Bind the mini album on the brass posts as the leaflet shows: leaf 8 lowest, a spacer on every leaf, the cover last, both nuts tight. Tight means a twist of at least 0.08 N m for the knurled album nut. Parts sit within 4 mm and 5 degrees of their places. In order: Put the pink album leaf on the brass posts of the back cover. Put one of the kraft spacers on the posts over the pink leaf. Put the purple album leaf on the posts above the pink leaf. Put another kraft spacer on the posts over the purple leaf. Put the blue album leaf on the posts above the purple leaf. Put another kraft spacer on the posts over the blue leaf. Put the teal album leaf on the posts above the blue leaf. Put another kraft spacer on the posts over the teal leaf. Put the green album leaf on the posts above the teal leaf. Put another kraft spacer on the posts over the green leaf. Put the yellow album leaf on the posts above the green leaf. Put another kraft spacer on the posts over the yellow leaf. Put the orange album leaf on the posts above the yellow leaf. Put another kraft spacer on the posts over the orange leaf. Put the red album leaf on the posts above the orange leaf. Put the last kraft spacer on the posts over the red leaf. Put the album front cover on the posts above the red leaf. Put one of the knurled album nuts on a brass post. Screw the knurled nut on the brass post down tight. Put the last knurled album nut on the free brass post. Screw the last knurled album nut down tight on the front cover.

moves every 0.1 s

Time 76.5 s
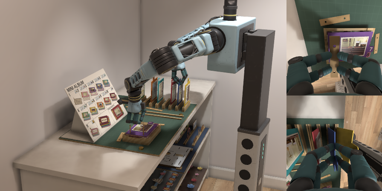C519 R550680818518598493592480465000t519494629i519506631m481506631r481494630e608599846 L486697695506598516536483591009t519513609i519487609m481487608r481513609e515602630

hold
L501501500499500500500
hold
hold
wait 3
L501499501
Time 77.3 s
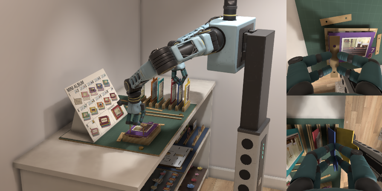C519 R550680818518598493592480465000t519494629i519506631m481506631r481494630e608599846 L486698695506599515536483592009t519513609i519487609m481488608r481513609e515602631

R502500501 Li500502499m500505496r500495497
hold
hold
hold
hold
L502501500
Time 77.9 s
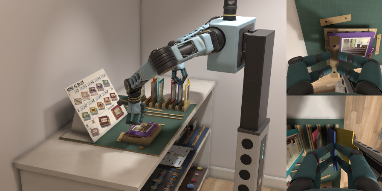C519 R550680818518598493592480465000t519494629i519506631m481506631r481494630e608599846 L486698696506599515536483592010t519513609i519487609m481488608r481513609e515602631

L502503501501499500500
L502505501
L502506500501499501500
L502506500
L501505500
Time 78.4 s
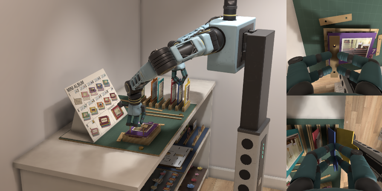C519 R550680818518598493592480465000t519494629i519506631m481506631r481494630e608599846 L486700696506598517535483592010t519513609i519487609m481487608r481513609e514603631

L501504500
L502503500
Rt500521487i500464470m500463469 L502502500
L501502500
L500503500
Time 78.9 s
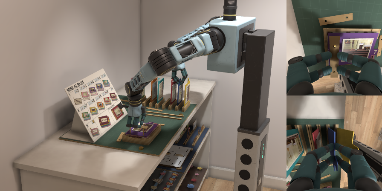C519 R550680818518598493592480465000t519494629i519506630m481506631r481494630e608599846 L486702696505598517535483592010t519513609i519487609m481487608r481513609e514603632

L499503499
L500503499
L502502499
hold
L501501500e497498503
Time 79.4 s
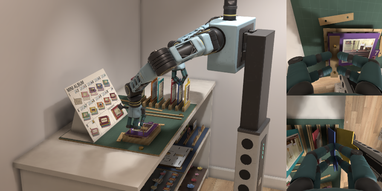C519 R550680818518598493592480465000t519494629i519506630m481506631r481494630e608599846 L486703696505598517535483592010t519513609i519487609m481488608r481513609e514604632

L501501501
L502501501
L503501500t500499500i500502500r500495496
L502501499
L501501499
